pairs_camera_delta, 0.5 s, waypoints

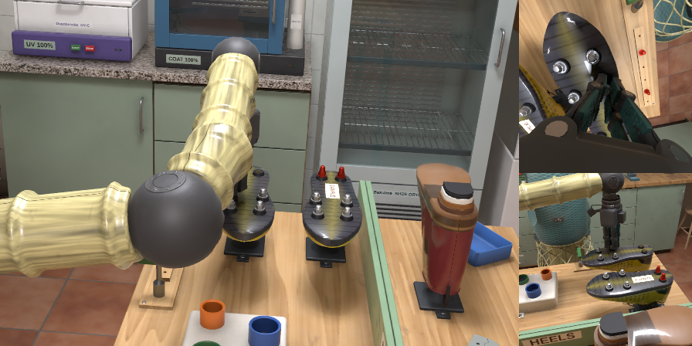R -51 19 1407, -4 91 41, -80 -27 53, 9. Camera 763, 5 -91 -40

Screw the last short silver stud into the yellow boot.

position x=+0 y=+0 z=+0 rotation rx=-1.7 ry=+31.7 rz=+13.9 grip=-2
